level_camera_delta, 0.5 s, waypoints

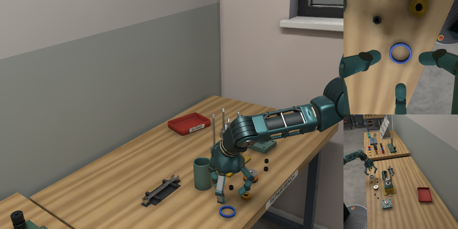R 116 661 891, 1 100 0, 55 0 -84, 63, tips 0 -42 149, 34 19 145, -33 19 145. Base. Camera 729, -3 41 91, 100 7 0

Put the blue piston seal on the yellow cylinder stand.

R498500496499497501497t500503497i499500499m500500499 B500500500
